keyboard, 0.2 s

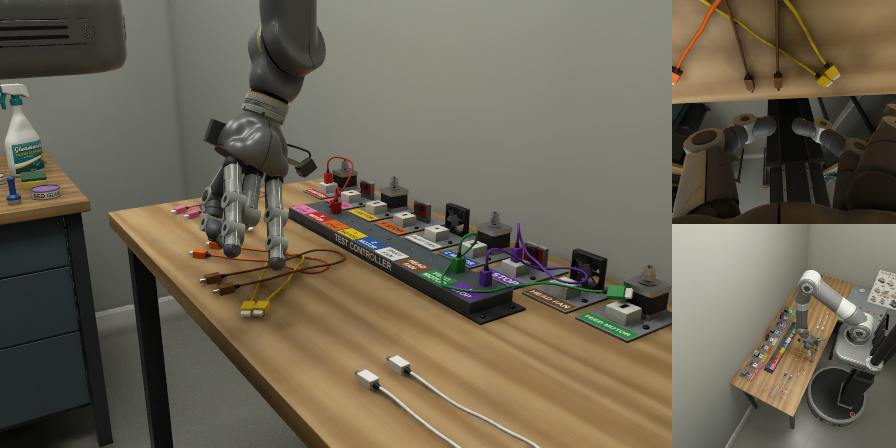R -162 298 829, -35 90 -28, 48 -8 -87, 19, tips 0 -22 158, 30 125 157, 0 20 160, -30 125 157. Base. Camera 378, 0 31 95, 100 1 0

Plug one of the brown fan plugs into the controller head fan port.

> a5 f3 w2 k1 j1 x1
